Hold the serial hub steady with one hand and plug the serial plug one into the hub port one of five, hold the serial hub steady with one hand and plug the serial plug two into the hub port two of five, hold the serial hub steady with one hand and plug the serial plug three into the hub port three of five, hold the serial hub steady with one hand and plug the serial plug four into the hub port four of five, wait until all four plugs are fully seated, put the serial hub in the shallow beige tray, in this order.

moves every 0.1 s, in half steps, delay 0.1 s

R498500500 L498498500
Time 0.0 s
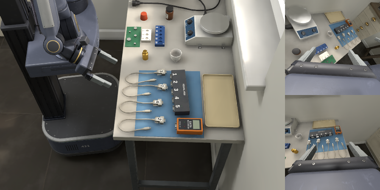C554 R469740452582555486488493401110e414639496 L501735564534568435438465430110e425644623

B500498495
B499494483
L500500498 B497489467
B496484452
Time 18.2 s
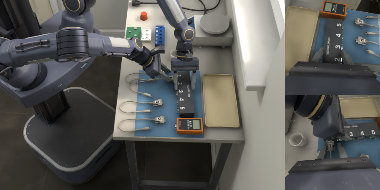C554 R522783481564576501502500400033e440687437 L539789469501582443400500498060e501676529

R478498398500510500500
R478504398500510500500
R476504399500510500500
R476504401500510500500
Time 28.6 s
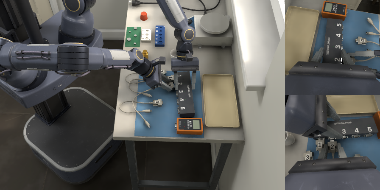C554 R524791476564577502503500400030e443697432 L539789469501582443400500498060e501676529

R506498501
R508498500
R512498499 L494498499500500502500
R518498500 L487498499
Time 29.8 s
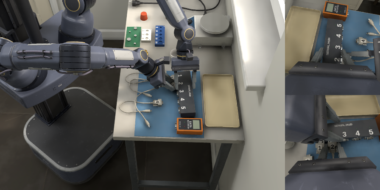C554 R527792476563578502502500400030e444697434 L539788469502582443400500496060e500676529

R491496496 L491502498
R486496495 L493500498
R489496497
hold
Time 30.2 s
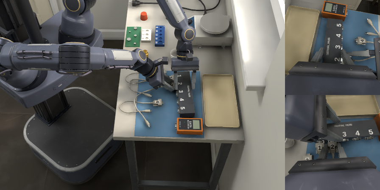C554 R526792476564577502503500400030e443697433 L538788469500582443400499497060e500676528

hold
R494498499500500500515
R494498499500500500503
R491488498
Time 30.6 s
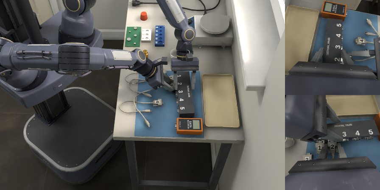C554 R526792476564576502503500400030e443697433 L538788469500582443400498497060e500676528

R491470498
R489456513
R481456523 L500500498499500496500
R475470541500498500505
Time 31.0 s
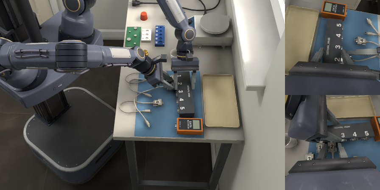C554 R524785476564577502503500400033e441691433 L538788469500582443400499498060e501676528

R473490566 L500500500
R473506574500496500500
R473514568
R478518555500498500500
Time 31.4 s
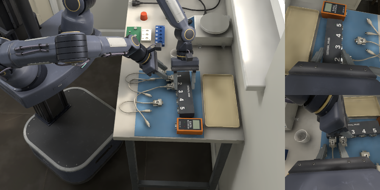C554 R518784490564577503505500400038e443691441 L539788469500582443400499498060e501677529

R486520534
R490516519
hold
hold
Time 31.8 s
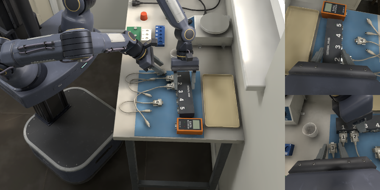C554 R516788497564577503505500400038e445694444 L539788469500582443400499498060e501677529

hold
R498510499500496500500
R498522499500494500500
R498524499500496500500
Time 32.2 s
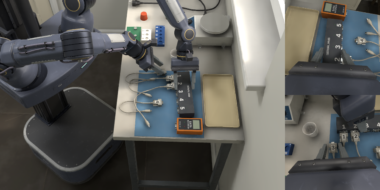C554 R516790497564577505507500400038e446695444 L539788469500582443400499498060e501677529

R498520499500496500500
R498510499
hold
hold
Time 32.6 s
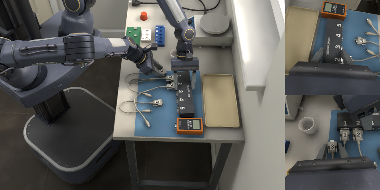C554 R516794497564577506510500400038e446697443 L539788469500582443400499498060e501677529

R498498500500500500462
hold
hold
hold
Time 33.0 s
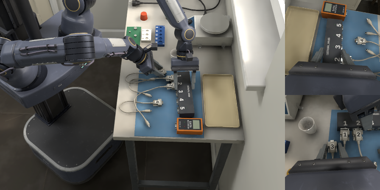C554 R516793497564577506510500400031e446697443 L539788469500582443400499498060e501677529

hold
hold
R497474497
R495448487501500496500
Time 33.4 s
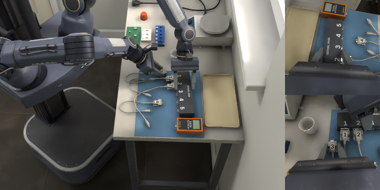C554 R516793497563577506510500400030e446696443 L539788469500582443400499498060e501676529

R492440467501502485500
R491446447500506475500
R490456432501506469500
R488460425502506467500
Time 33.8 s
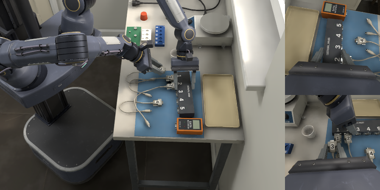C554 R514781488573568504507499400030e440691432 L539788469500582443400499498060e501677529

R486462425502506467500
R488466431503506468500
R489474445502504475500
R492482465500502484500
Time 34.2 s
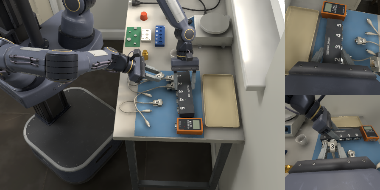C554 R512774472587549502502500400030e434694417 L539788469500582443400499498060e501677529

R496490482500502492500
hold
hold
hold
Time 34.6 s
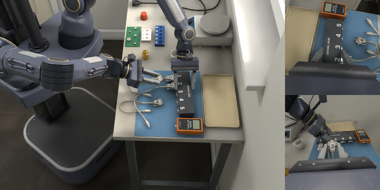C554 R511772469590544501501500400030e433695414 L539788469500582443400499498060e501677529

hold
hold
L500500500501500498514
L500500500501500498510
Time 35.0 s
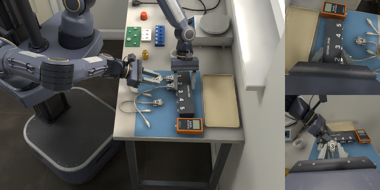C554 R512772469590544501501500400030e433695415 L539788469500582443400499498060e501677529

hold
hold
hold
hold
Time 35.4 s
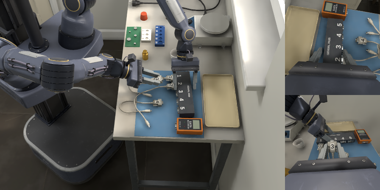C554 R512772469590544501501500400030e433695415 L539789469501582443400500498070e501677529

R498498499500498498500 L496486499
R497496495501492494500 L495462497
R495494489503484489500 L491446496501500504500
R494492485505478486500 L483448496506496515500
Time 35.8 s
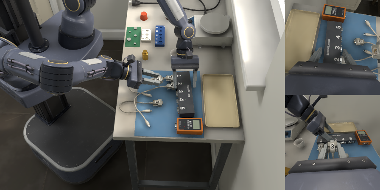C554 R511771468591540507508501400030e431697410 L538782468500582443400499498070e497672528

R494492485505476485500 L476460495510494524466
R494492483504474483500 L474468496511494530500
R494490483504472483500 L472476496512494532500
R492490483504472483500 L470478495512494534500
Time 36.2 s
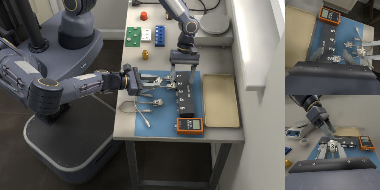C554 R511770464592529526527502404030e421706397 L533775467485585450403478492059e493668521

R492492483504474483500 L468480495512494534500
R492492485504474483500 L468478495512494534500
R493492487505478486500e443580460 L468478493512494532500
R494494491504484491500 L470478495512494532500
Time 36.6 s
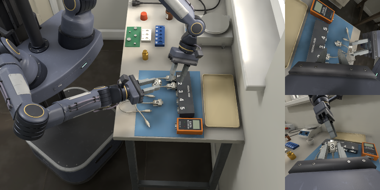C554 R509769461588517544544501410030e408722386 L526770466465583456412455484036e493670517

R496496493501490494500 L470476495512492534500
L470476495512492534500
R498498500 L468478493512494534500
R499498502500500498500 L470478495512494532500
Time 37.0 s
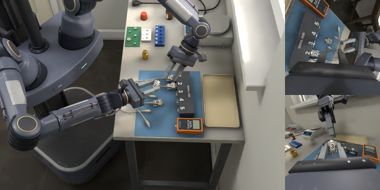C554 R509768460587514548548500412030e404728384 L520765465447575462428436474036e494674513

L472482494511494528500
L474490494508496523500
L475500490506498515500
L472512488
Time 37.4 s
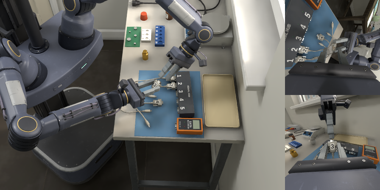C554 R509768460587514548548500412030e404729384 L514763463435568465441426467036e495677511

L468522487
L470524487498500500500
L479520489
L490510494
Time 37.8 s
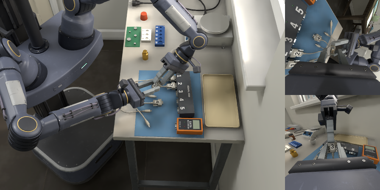C554 R509768460587514548548500412030e404729384 L509768460435567464441426468036e495677509

hold
hold
L499498502500500500464
hold
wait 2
